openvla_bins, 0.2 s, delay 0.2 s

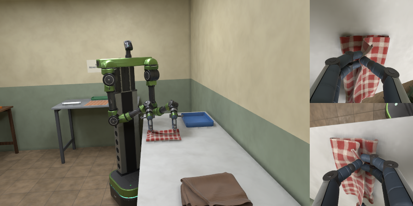R -35 237 1984, 9 99 -12, -3 12 99, 0, tips 0 -6 142, 12 7 144, -12 5 144. L 174 229 1973, 4 99 -12, -3 -12 -99, 0, tips 0 6 142, 12 -6 144, -12 -6 145. Base. Camera 709, -4 -98 -21

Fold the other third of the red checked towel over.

129 134 132 127 127 126 0 128 128 128 128 128 128 128 128 128 128 134 132 128 128 128 0 128 128 128 128 128 128 128 128 128 128 128 128
